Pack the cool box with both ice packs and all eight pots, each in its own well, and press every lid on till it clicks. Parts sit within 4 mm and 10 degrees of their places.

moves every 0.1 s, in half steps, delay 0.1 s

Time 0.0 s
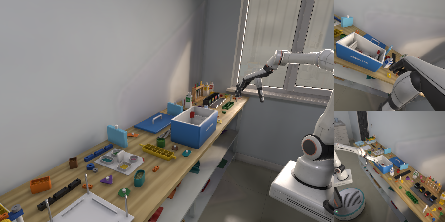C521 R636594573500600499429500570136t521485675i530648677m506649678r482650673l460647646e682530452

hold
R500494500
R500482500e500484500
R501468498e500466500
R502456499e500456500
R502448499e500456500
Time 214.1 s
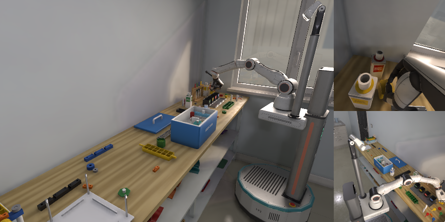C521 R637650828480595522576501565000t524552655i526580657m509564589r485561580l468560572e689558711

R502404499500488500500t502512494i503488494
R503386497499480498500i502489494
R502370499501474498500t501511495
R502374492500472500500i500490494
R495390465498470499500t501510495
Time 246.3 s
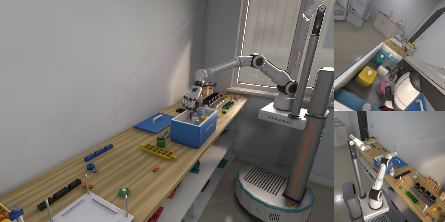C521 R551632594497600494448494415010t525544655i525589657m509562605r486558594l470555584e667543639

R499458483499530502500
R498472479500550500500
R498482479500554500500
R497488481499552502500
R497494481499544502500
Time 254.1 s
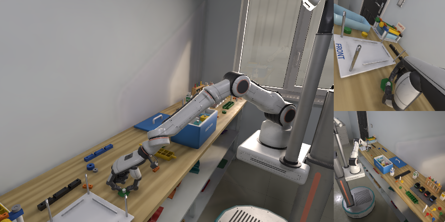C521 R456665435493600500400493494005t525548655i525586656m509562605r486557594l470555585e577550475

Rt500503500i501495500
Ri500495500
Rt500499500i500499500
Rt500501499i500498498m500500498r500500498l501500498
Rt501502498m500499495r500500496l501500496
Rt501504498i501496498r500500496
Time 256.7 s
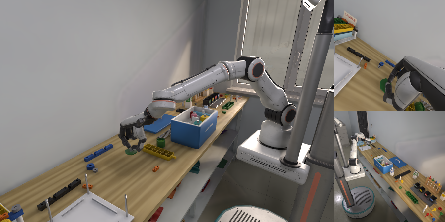C521 R466619456493600503425493566000t524552655i526580657m509564589r486561580l469560572e591532477

R544490594501560496500
R545498592501562496500
R545500592503562497500
R544500594503562497500
R544502594503562497500
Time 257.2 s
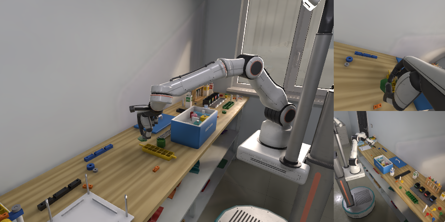C521 R478618480497600505471494596000t524552655i526580657m509564589r486561580l469560572e590532481

R544502595503562497500
R544502595501562496500
R546502596501560496500
R547506598501560496500
R548518597501560498500
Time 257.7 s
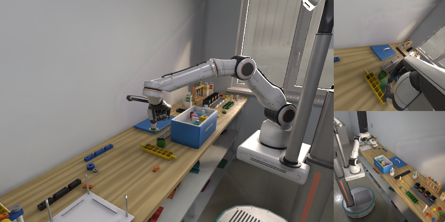C521 R490618505501600506527494596000t524552655i526580657m509564589r486561580l469560572e585534489

R546530596501558498500
R545548592501556496500
R539568582501554496500
R530586563501548498500
R520590541501538498500
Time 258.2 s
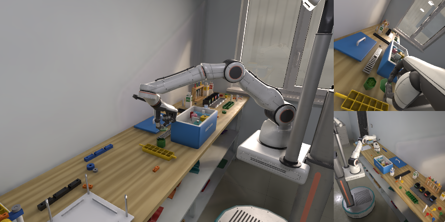C521 R500633527504600504570494571000t524552655i526580657m509564589r486561580l469560572e577542501

R513576520501524498500
R508556508500512500500
R503526503
hold
hold
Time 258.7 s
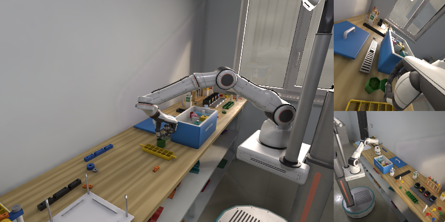C521 R501646529506600504578493562000t524552655i526580657m509564589r486561580l469560572e573549503

hold
hold
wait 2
R492506514t502510495i501491494m500500501l501499501
R481514530502502501500t503515492i502486491
R478520535500504500500t503516492i503485491l501500500
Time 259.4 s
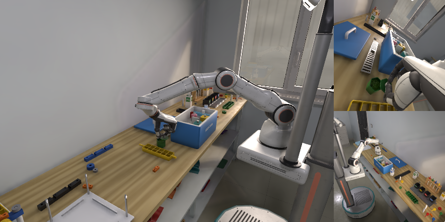C521 R499648532506600505578493562000t525552655i526580657m509564590r486561580l469559573e571553504

R482518528500504500500t503517492m500500499
R491516516i503484491r499501499
R498516508
R501514502
R502512501t502515492i503486492
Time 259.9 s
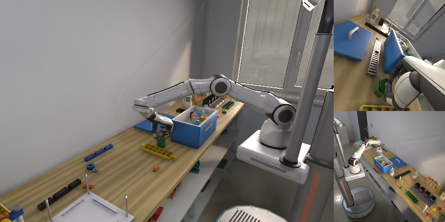C521 R496653537506600504580493560000t525552655i526580657m509564589r485561580l469560573e568559506

R502522501
R504534501t502517491i503485492
R504538499i503483492
R506542500i503483492
R506542500t502516494
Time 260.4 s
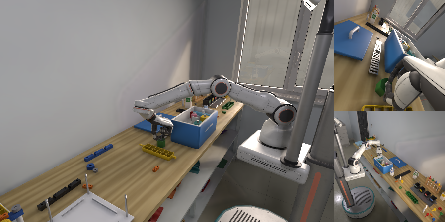C521 R496654537504600505580493560000t525553653i526581655m509564589r485561580l469560573e567560506

R506538500
R506518500
R506496500
R506482500
R504474499
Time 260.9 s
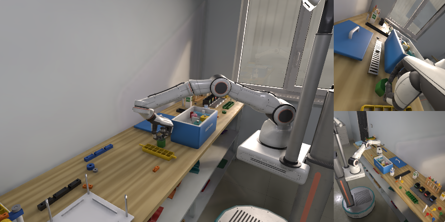C521 R496653537506600505579493560000t525552655i526580657m509564589r485561580l469560573e568559506

R504478499t501514492i503486492
R504488501t501511494i502489494m500500501r500499500
Rt501508496i502492496m500499503r500499502l501499502
Rt500505497i501495497m500499504r500498503l501498503
Rt500504498i501496498m500499505r500499505l501498504
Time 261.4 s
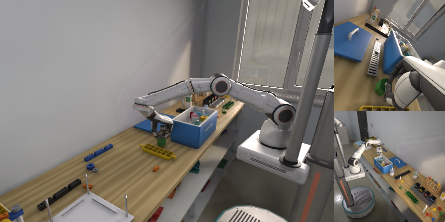C521 R496651537506600504579493560000t525552655i526580657m509563591r486560581l469559574e568558506

Rt500505497i500495497m500499505r500499504l501499504
hold
R502484499t500506497i501494497
R504460499t501507497l501500500
R506430500t501508496i501493496m500500499r500500499l500500499
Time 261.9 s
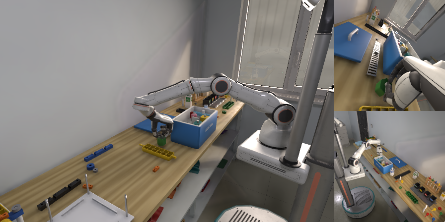C521 R496647537506600505579493560000t524552655i526580657m510562597r486559586l470557578e569556506

R509406498500498500500i502492496m500501498r500500498l500501498
R513388499500496500500t501509496m500501497r500501497l500501497
R519380499500496500500i502491496m500501496r500501497l501501497
R534390514500496500500t501510495i501491495m500501496r500501497l501501497
R553408534501494498500t501509495m500501497r500501497
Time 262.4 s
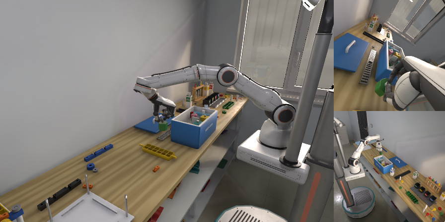C521 R500619537505600504578494563000t525552655i526580657m510563592r486560582l469558574e577542506

R572432556501494498500m500500498l500501498
R584458569501496498500
R590478579501496498500i502492496m500500499r499501499
R591490582501496498500
R588496579502496499500
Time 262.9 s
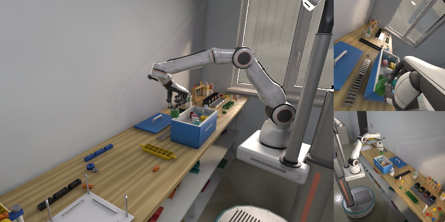C521 R521608556504600504574494567000t525552655i526580657m510564589r485561580l469559572e597522512

R583498573502496499500t501509496
R570500561
R553500548
R533500530
R515500513
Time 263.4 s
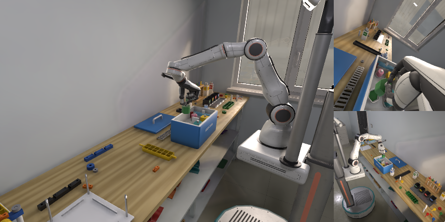C521 R537608570504600504573494568000t525552655i527580657m510564589r485561580l469559572e609515515

hold
hold
hold
hold
hold
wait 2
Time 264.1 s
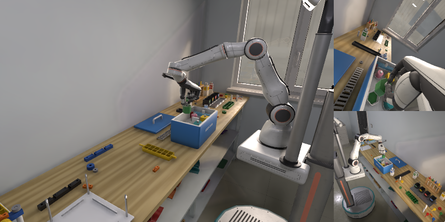C521 R537609570505600505573493568000t525552655i527580657m510564589r485561580l469559572e609515515

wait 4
R505508491
R504522485
R502542484500502500500
R501558488
R502562494
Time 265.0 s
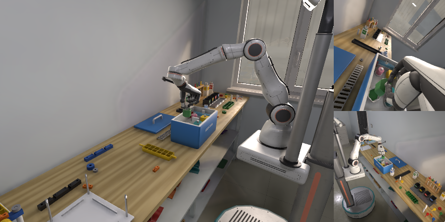C521 R537618567505600505574493567000t525552655i527580657m510564589r485561580l469559572e606516515

R502554499
R504538499
R504524499
R504508501
R504502501
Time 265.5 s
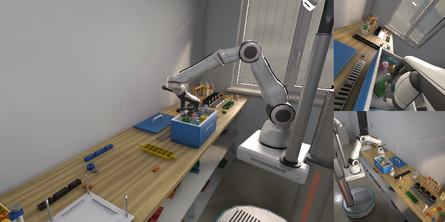C521 R537628567505600505574493567000t525552655i527580657m510564589r485561580l469559572e603519515

hold
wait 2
R502498501498500499500
R502502501
R502506501t502509496
R502508501
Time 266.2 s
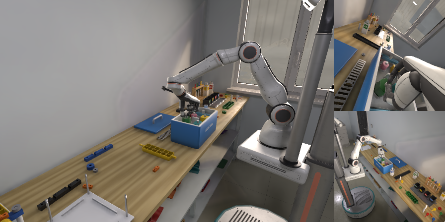C521 R537629567506600504574493567000t525552655i527580657m510564589r485561580l469559572e602519516

R502508501
R502508501
R504508501
R504510499
R504510499
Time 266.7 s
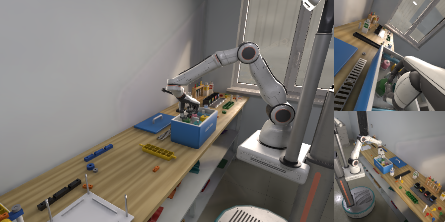C521 R537632567506600504574493567000t525552655i527580657m510564589r485561580l469559572e601520516

R502508501
R502508501
R504498499
R502496499
hold
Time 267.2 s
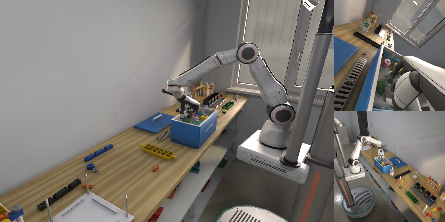C521 R537633567505600504574493567000t525552655i527580657m510564589r485561580l469559572e601520516

hold
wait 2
Rt501505497i500495497
Rt500501500i500499500
Rt500499500i500501500
Rt500498500i500502500
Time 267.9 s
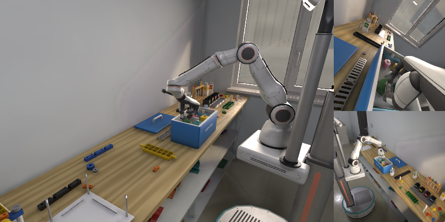C521 R537632567505600504574493567000t525552655i526580657m510564589r485561580l469559572e601520516

Rt500497500i500503500
Rt500497500i500503500
Rt500493500i499507500m500499505r500498503l501498503
Rm500498510r501496505l501497504
Rt500496500m499498510r500497509l501497508
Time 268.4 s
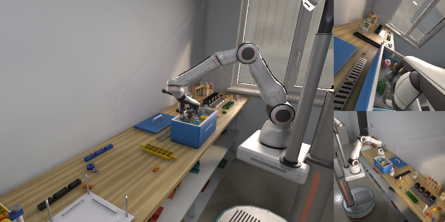C521 R537633567505600504574493567009t525545655i525588657m510562595r486559583l469557575e601520516

Rm499500508r500500506l500499505
Rm499500506r500500504l501500503
Rm500500503r500500503l501500502
Rm500500503r500499504l501500502
R504496501r500500503l500500502
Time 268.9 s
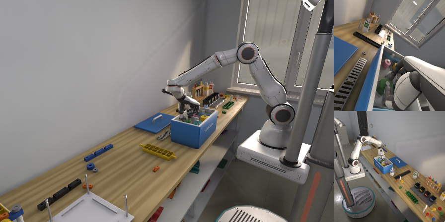C521 R537633567505600504574493567010t525544655i525589657m509561604r486557591l470556582e601520516

R503488503r500500503l500500503
R498466508
R487446517500496500500
R467438536500486500500
R454446552500472500500
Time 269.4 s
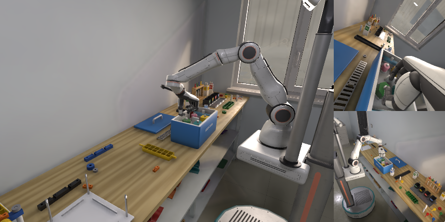C521 R533623571505600504570493571010t525544655i525589657m509562605r486557594l469556584e602519517

R451462557499454502500
R454478552499442502500
R457486548499438502500
R457490548499436504500
R458492546499436504500
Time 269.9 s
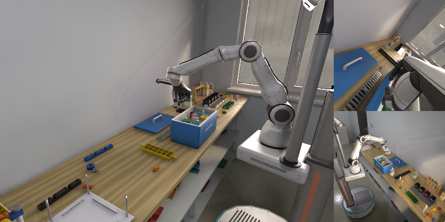C521 R520617586503600504527496596010t525544655i525589657m509562605r486557594l469556584e606517519

R458494546499438504500
R455496548499440504500
R457498548501446504500
R463498542501458504500
R475496530501472504500
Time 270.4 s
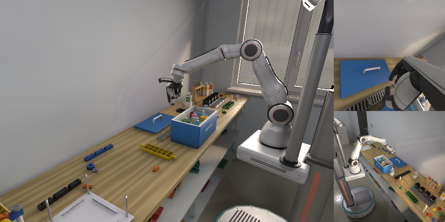C521 R508617598501600503476498597010t525544655i525589657m509562605r486557594l469556585e608517524

R487496515501486504500
hold
hold
hold
hold
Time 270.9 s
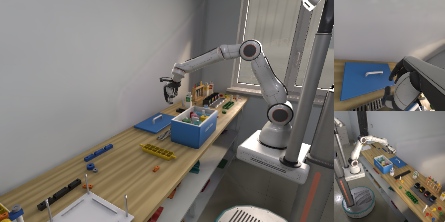C521 R506616600500600503470497595010t525544655i525589657m509562605r486557594l469556585e608517525

hold
R502500499
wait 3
Ri499501501
Rt500494507i499510511m500501511
Rt499476520i499530520m498509538
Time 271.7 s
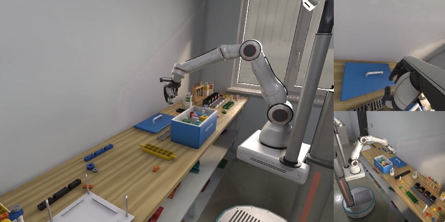C521 R506617600499600503470497595014t525542657i524593661m509561608r486557594l469556585e608517525

Rt500456521i503546518m497546564
Rt500452511i509544506m497579556
Rt497467500i508525499m502571529
Ri506510498m504541505
Rt498494498m503515499
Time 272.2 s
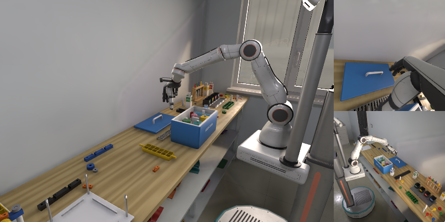C521 R506617600499600503470497595135t523488676i532648677m507640678r486557594l469556585e608517525

hold
hold
hold
hold
R493498509t500511502i500493501m500494501
R484498518t500517502i500487501m500489501
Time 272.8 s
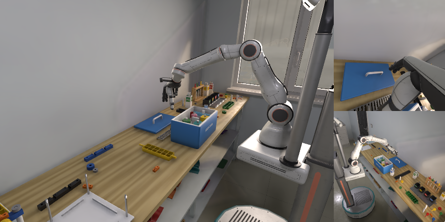C521 R505617601499600503470497595136t522487675i533646678m509648678r486557594l469556585e608518525

R475500528500494500500t499517501i500486500m500487500
R472502532500486500500t499512500i500489500m500489500
R472504534500480500500t500511500i500488500m500488500
R472504532499476502500t500514500i500487500m500488500
R475506528498472501500t500513500i500488500m500488500
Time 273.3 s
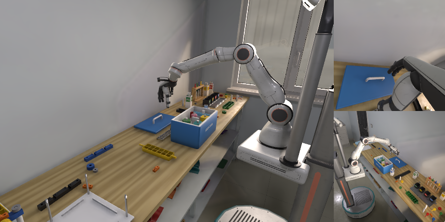C521 R497618609500600502457498590092t521511677i533623678m509627678r486557594l469556585e602523531

R478508527499472502500t500510500i500488500m500488500
R478508525499472502500t500509500i500488500m500488500
R480510526499472502500t500509500i500488500m500488500
R481512524499470502500t500509500i500488500m500488500
R481518524499470502500t500509500i500488500m500488500
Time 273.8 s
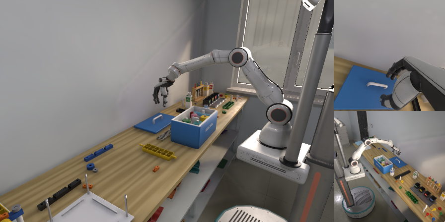C521 R491621616500600501435500576057t521527677i533604678m509607678r486557594l469556585e599529538

R483520522499472502500t500509500i500488500m500488500
R484524520499472502500t500510500i500489500m500487500
R487528517499472502500t500510500i500495500m500494500
R488534513499474502500t500504500i500497500m500494500
R492538512499478502500t500504500
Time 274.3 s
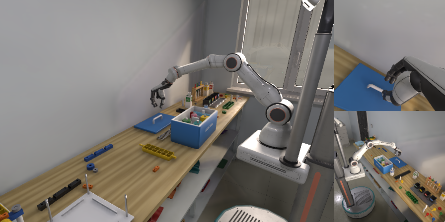C521 R486629621501600500417501556029t521541677i533590678m509592678r486557594l469556585e595537546

R495540509499484502500t500502499i500497499m500498499r500500499
R499534504499492502500t500507498i500496499m500496498r500500497l501500498
R502524501t500501500i500501500m500499500r500499500l501500500
R502510501499500502500i500502501m500500501r500500501
hold
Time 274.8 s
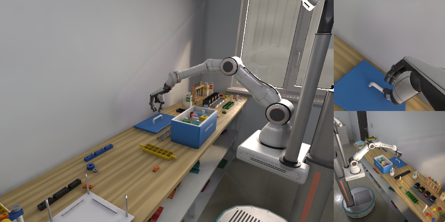C521 R485637622500600500413500550023t521544676i533589678m509588678r486557593l470556584e594541549

Rm500501500
R502498499
R502500499
R506516502500502500500
R509532507500504500500
R509544507500506500500
R507544506
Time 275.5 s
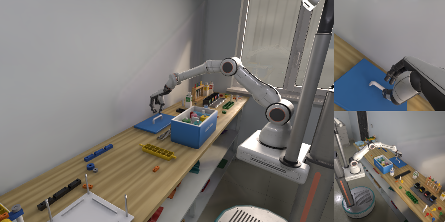C521 R486642623500600500414501551025t521543677i534589678m509589678r486557594l470556584e593543550

R506542502501502502500
R504532501
R502522499
R502516499
hold
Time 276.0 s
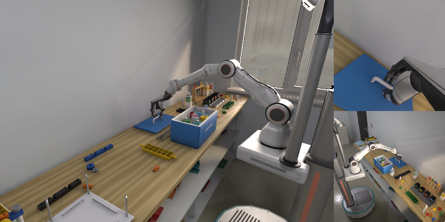C521 R486652623499600500415500553025t521543677i534589678m509589678r486557594l470556584e592546551

hold
hold
Rt500505500i500494500m500495500
hold
Rt500505500i500493499m500495500
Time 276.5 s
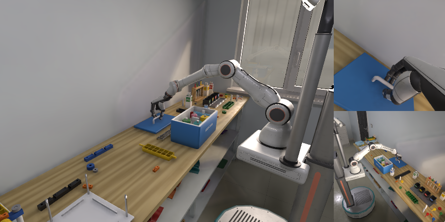C521 R486652623499600500415499553023t521544677i534588679m509588678r486557594l470556584e592546551

R502498501t500505500i500498499m500499500
Rt500504500m500501500
Rt500501500
Rt501512496i499493498m500493497r500500498l500500499
Rt502525490i498487495m499486494r500500496l500500496
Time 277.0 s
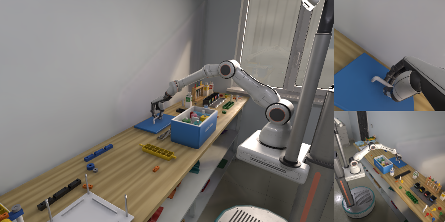C521 R486652624499600500415500553013t522551677i534584678m509585678r486557594l470556584e591546551

Rt504534485i497482493m499483492r500500496l501500496
Rr500500496l501501496
R502492499r500500496l501501496
R502488499i496483494r500500496
R502482501r500501496l500501497
